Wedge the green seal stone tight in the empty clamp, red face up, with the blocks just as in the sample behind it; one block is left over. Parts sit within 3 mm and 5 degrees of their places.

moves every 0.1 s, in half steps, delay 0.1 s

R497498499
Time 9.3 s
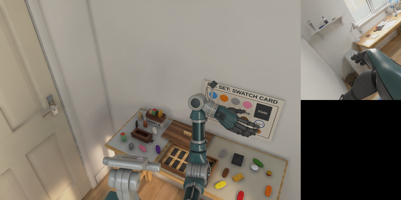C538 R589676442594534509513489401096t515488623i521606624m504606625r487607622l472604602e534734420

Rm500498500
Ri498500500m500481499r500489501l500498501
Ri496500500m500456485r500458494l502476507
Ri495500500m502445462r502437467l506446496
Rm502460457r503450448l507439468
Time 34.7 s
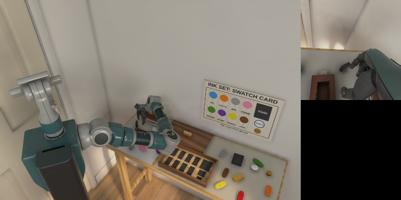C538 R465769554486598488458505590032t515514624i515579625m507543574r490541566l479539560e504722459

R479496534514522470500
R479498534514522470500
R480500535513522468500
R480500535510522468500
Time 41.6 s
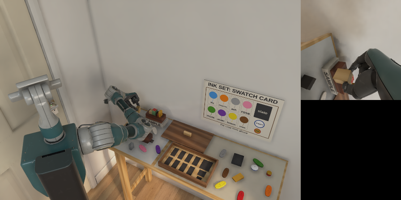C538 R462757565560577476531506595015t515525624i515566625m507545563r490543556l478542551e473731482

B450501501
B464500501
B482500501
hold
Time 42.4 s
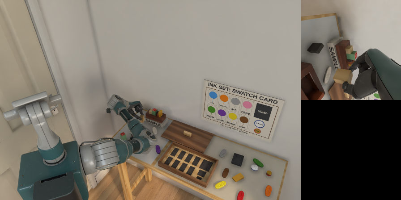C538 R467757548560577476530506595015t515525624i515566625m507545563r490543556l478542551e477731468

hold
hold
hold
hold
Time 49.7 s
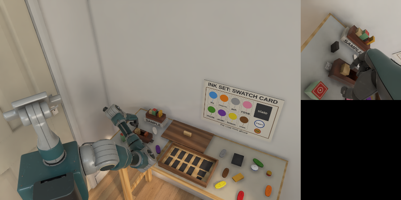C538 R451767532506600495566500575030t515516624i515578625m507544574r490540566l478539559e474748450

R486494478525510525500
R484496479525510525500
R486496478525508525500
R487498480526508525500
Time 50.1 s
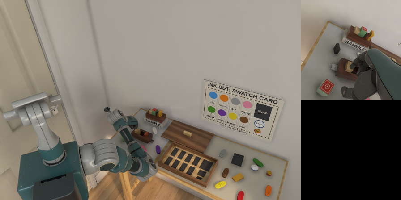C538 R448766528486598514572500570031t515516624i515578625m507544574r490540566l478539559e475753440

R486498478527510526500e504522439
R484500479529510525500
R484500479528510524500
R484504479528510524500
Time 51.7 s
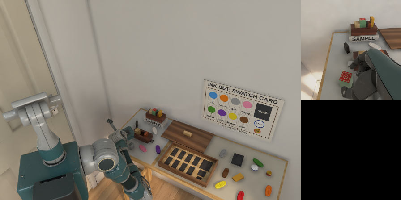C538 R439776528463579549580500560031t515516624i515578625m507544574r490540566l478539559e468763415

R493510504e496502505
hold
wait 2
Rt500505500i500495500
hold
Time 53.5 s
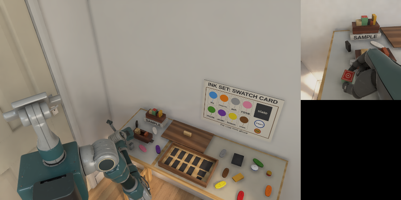C538 R438778529463579549580500560014t515525624i515565625m507544573r490540565l479539559e467763416

R499490498t501513497m500500497r500500497l501500497
R499474498m500500497r500500497l501501497
R499448498m500500497
R499426498m500500497r500500497l500500498
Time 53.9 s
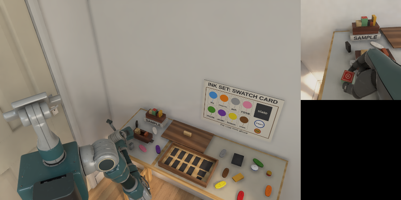C538 R438775529463579549580500560013t515526624i515563625m507544569r490540561l480540555e467763417

R498430496m500500497l500500498e507492530
R499458498t501514497m500500497r500501497l500500498
hold
Rm500500497l500501499
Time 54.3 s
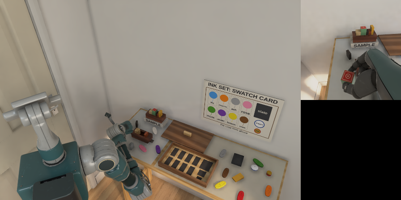C538 R438764529463579549580500560013t515526624i515564625m507544566r490541558l479540552e468762421

Rr499501499
R512484501499496503500
R538460507496488505500
R565450516493480508500t502513497m500501499r500501499l500501499
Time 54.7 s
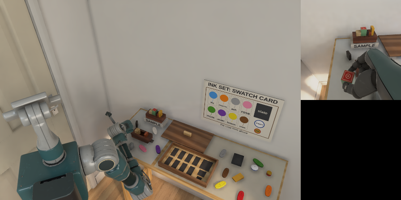C538 R441761530460579547578502563013t515526624i515564625m507544563r490542557l479541552e471760423

R582464518489474510500
R587482520488470511500
R589492519488470511500e580450510
R582506518489472513500e565454509
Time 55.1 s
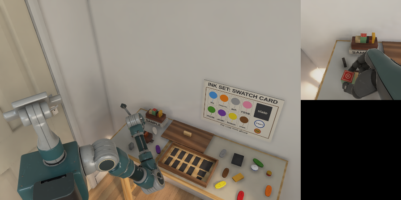C538 R458756533447579531563513576014t515526624i515564625m507545562r490542556l478542551e487752426

R572526516489476510500
R549532511492484506500
R522518504
hold
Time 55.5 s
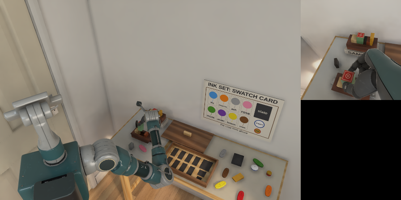C538 R469761536439577520553520582014t515526624i515564625m507545562r490542556l478542551e493747427

hold
hold
hold
hold
R498500496
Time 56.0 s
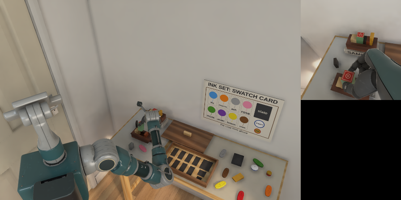C538 R468761536440577520553520582014t515526624i515564625m507545562r490542556l478542551e493747427

hold
hold
hold
R498514496500498500500
R496528497503496501500
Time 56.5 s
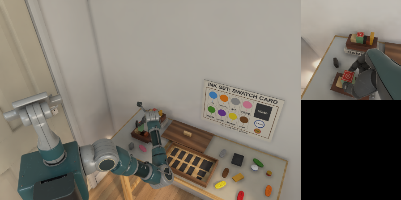C538 R468762536440577520553520583014t515526624i515564625m507545562r490542556l478542551e493747427

R498534496
R499524498
R498516496
R499510498
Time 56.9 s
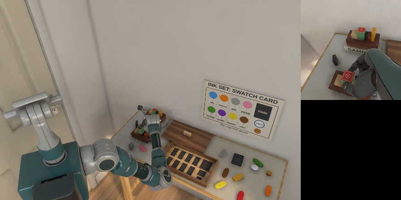C538 R468768536439577520551519583014t515526624i515564625m507545562r490542556l478542551e491749425

R503506501
R505502504
R502502504502500499500
R499504498505500497500
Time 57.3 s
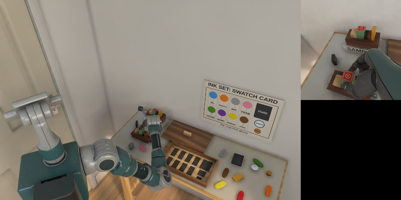C538 R469769537439577520551519584014t515526624i515564625m507545562r490542556l478542551e491749425

R492508489515500490500
R487510480526500484500
R489512483522500486500
R493512490512500493500
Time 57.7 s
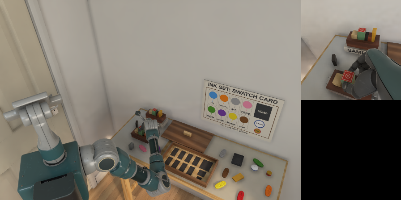C538 R467772534446578530552503585014t515526624i515564625m507545562r490542556l478542551e488752418

R491510500
R490508503
R494504501
R497502499
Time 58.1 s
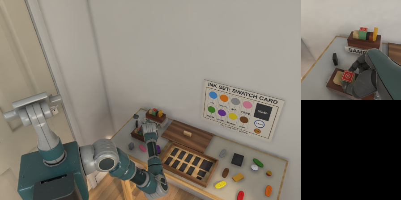C538 R466774535446578531552502585014t515526624i515564625m507545562r490542556l478542551e487753418

hold
hold
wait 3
Rt501514496i502488497r500501499
hold
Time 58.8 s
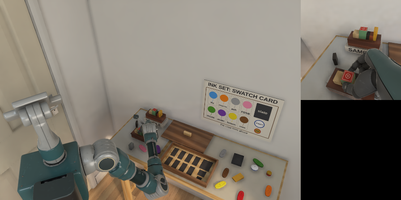C538 R466774535446578531552503585014t515526624i515564625m507545562r490543556l478542551e487753418

hold
hold
Rt501511497i502488497
Rt501505499i501494499
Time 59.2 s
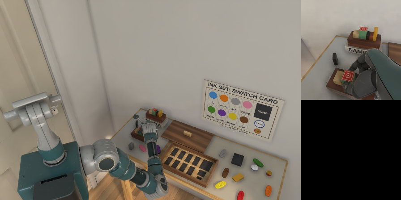C538 R466774535446578531552502585014t515526624i515565626m507545562r490543556l478542551e487753418

Rt500499500i500501500
hold
Rt500499500i500502500
Rt500498500i500502500
Rt500496500i500504500
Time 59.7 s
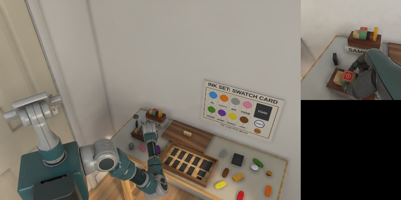C538 R466774535446578531552502585016t514525624i515567626m507545562r490543556l478542551e487753418

Rt501493500i500508500m500499505r500498504l500499504
Rt501495500m500498507l500499503
Rt500498500i500504499m499499508r500498507l501498505
Rm499500506r500500504l500500503
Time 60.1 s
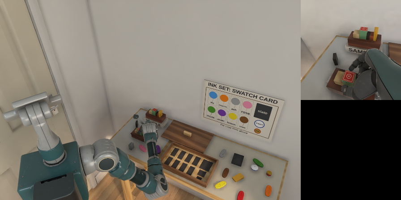C538 R466774535446578531552503585025t515519624i515574626m507543568r490541559l478541554e487753418

Rm500500505r500500502l500500503
Rm500500503r500500502l500500502
hold
Rr500500502l500500501
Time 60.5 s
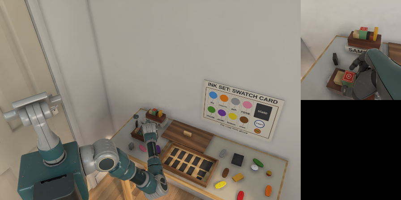C538 R466774535446578531552503585025t515519624i515575625m506543574r490541564l478540558e487753418

Rt500498500i500502500r500500502l500500501
R497482499
R498458501t500498500
R499444519501490497500l501499501
R500446538501480497500
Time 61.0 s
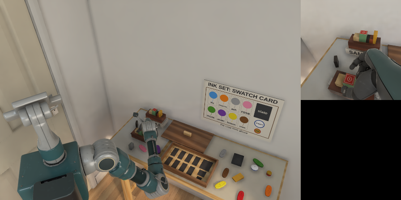C538 R466766538445579529549502587028t515517624i515577625m506543574r490541566l479539559e489751420

R500464556502472499500
R499484564502468499500
R499498566502466499500
R500506565502466499500
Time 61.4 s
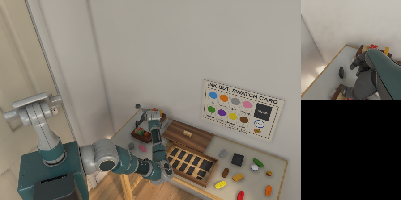C538 R466763549441579518531501595028t515517624i515577625m506543574r490541566l479539559e493743436

R499522559502470499500
R498540553502474499500
R497538533502482499500
R498518513
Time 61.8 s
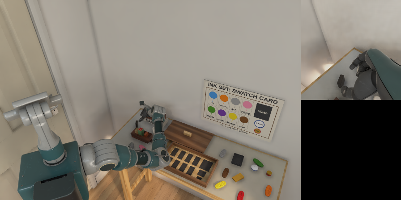C538 R466770559439579507513501599028t515517624i515577625m506543574r490541566l479539559e489739449

hold
hold
R484518499
R470538500
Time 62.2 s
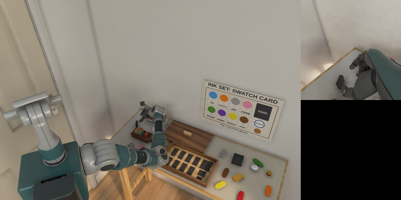C538 R465771560439579508512500599028t515517624i515577625m506543574r490541566l479539559e488739449

R466544500
R475534500503502501500
R479526500
R483520498
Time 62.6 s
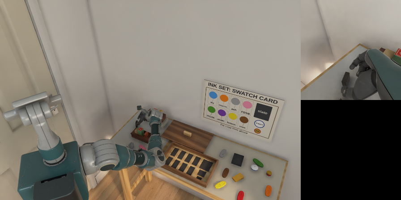C538 R460779560439578508513499599028t515517624i515577625m506543574r490541566l479539559e484743449

R488510499
hold
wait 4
R500498496
hold
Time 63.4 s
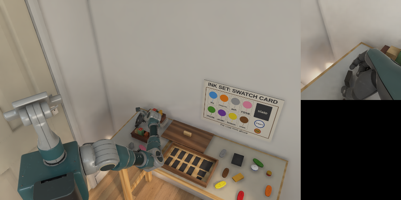C538 R458781560439578509513499599028t515517624i515577625m506543574r490541566l479539559e483743449

hold
hold
Rt500505500i500496500
hold
Ri500496500
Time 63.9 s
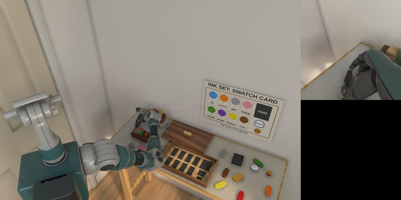C538 R459781560439578509513499599023t515521624i515573625m506543574r490541566l479539559e483743449

Rt500504500i500496500
hold
Rt500503500i500497500
Rt500504500i500496500
hold
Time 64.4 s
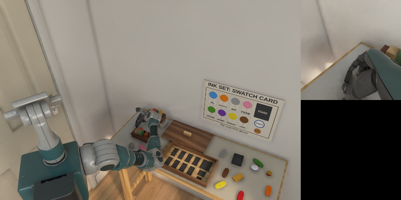C538 R459781560439578509513499599016t515525624i515569625m506543574r490541566l479539559e483743449

Rt500504500i500496500
Rt500501500i500499500
Rt501506499i501495499m500500499r500500499l500500499
Rt501510497i501490497m500500497r500500497l500500497
R499488498t501510497l501500497
R499472498t501511497i501489497m500500497r500500497
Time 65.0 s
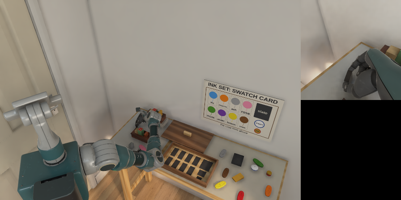C538 R458780560439578508513499599013t515527624i515567625m506544571r490541563l479539557e483743449

R501448497m500500497r500500497l501501497
R500426496i501490498m500500497
R498430496m500500497r500500497l500500498
R498460496m500500497r500500497l500500498
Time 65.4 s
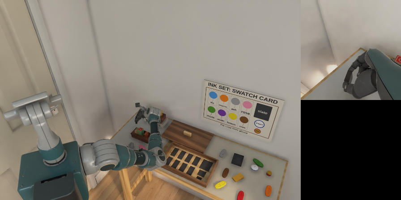C538 R459768560439579509513499599013t515527624i515567625m506544568r490541560l479540554e487741449

hold
R499498498m500500497r500501498l500501498
hold
R503482485497506499500
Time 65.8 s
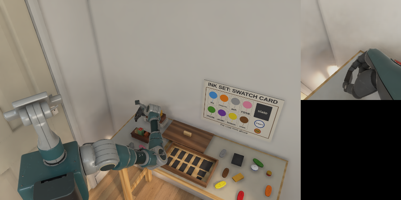C538 R459767560439578509513499599013t515527624i515567625m506544564r491541558l479540552e487740450

R514454461494516501500m500501498r499501499l500501499
R526440439492524502500
R532452424490530503500
R533472421488534502500t500510498r500501499
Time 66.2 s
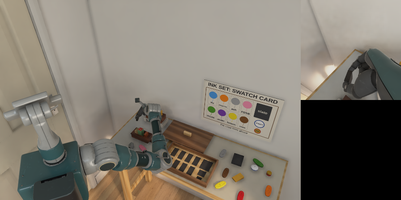C538 R463758550440578514528504596014t515527624i515567625m506545562r490542557l478541551e495740440

R532484420488534504500
R532500422488532504500
R530522428488530504500
R523528445491522505500
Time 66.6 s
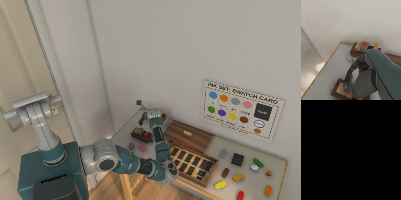C538 R470757535442578522549512586014t515527624i515567625m506545562r490543556l478541551e499742425

R512520471496512502500
hold
hold
hold
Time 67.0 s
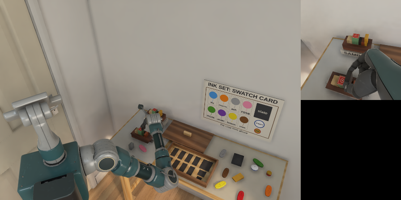C538 R472760532442578524553514583014t515527624i515567625m506545562r490543556l478541551e498744421

hold
hold
R496498497
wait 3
R498516496498500501500
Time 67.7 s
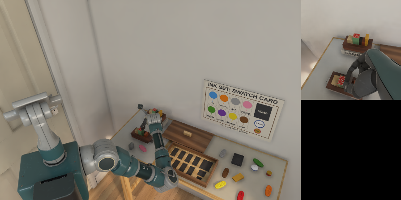C538 R472760532442578523553514583014t515527624i515567625m506545562r490543556l478541551e498744421

R498532496499500503500
R499542498499502503500
R499538498
R499530498
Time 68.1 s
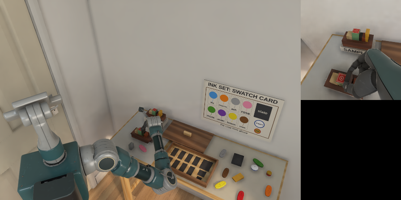C538 R471767532441578523554516583014t515527624i515567625m506545562r490543556l478541551e496746419

R500524496
R499518498500500500500
R499512498
R501506502
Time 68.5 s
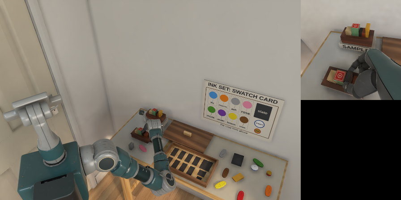C538 R472772532441578523554516583014t515527624i515567625m506545562r490543556l478541551e495747419

R502502504
R501502502502500499500
R499504498505500497500
R494510489515500490500
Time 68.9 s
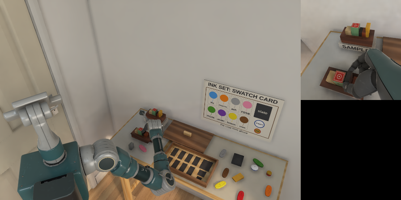C538 R472773533442578524554515583014t515527624i515567625m506545562r490543556l478541551e494748419

R490512485526500484500
R491514487522500486500
R492514493512500493500
R493512499
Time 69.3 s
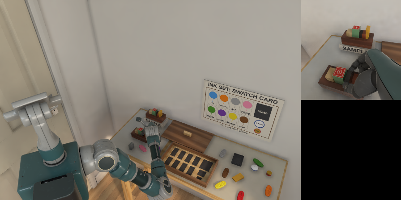C538 R471775531448578534554499584014t514527624i515567625m506545562r490543556l478541551e490751412

R492508502
R494504501
R497504499
hold
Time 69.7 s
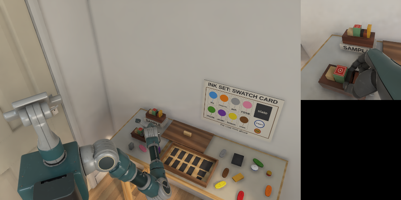C538 R470777532448578534554499584014t514527624i515567625m506545562r490543556l478541551e489752412

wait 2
Rt501506499i501495499
Rt501500500i500499500
Rt500499500i500501500
Rt500498500i500502500
Rt500498500i500502500
Rt500497500i500503500
Rt500494500i500505500m500499504r500500503l500500502
Rm500499506r500499504l500499503
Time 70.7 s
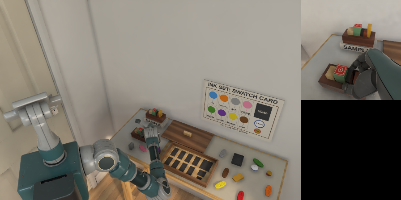C538 R470777532448578534554499584021t514522624i515572625m506544563r490543557l478541551e489752412

Ri500503500m500500506r500498507l501498506
Rt501498500m500500506l500499504
Rm500500506r500501503l500500502
Rr500500502l500500502
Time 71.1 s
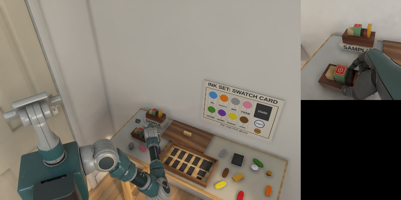C538 R470777532448578534554499584026t515519624i515575625m506544571r490541563l478540556e489752412

Rr500500502
Rr500499502
Rl500500501
R503486494499498498500t500496500i500504500
R513462486497496495500
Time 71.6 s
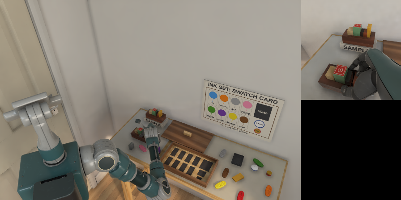C538 R471776531448579534554499584029t515516624i515577625m506544574r490540566l478540559e490752412

R538448473495492487500l501500501
R563454456490486481500
R583468443487480475500
R587480438487478471500
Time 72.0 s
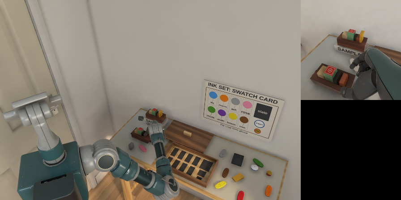C538 R482768523456586525546498589032t515515624i515579625m506544574r490540566l479540559e502742408

R587488438489478470500
R586494437489478470500
R588498436489478470500
R588500436488478468500
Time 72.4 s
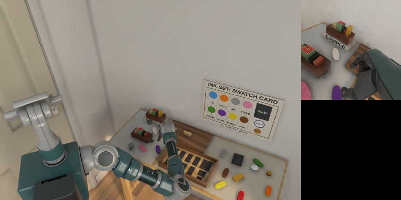C538 R501767510473595512531497595032t515515624i515579625m506544574r490540566l479540559e511730399

R589500437489478467500
R589500437492478468500
R586502437493478470500
R586502437495480469500e489498458
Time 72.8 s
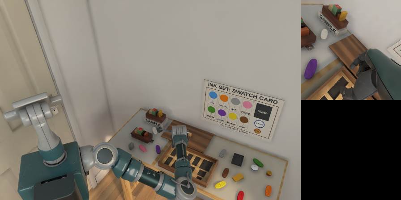C538 R522768496496600503514498599032t515515624i515579625m506544574r490540566l479540559e513723389

R586504437496480466500e476522463
R586506437498478467500e474526464
R586506437498478467500e476522467
R588506436498478467500e475518470
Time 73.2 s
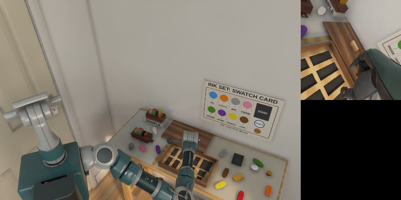C538 R539768484516599503500497600032t515515624i515579625m506544574r490540566l479540559e508727381

R587508434500478466500e481506467
R585508435503478467500e478510471
R587510434503478467500e474520477
R586510437506478468500
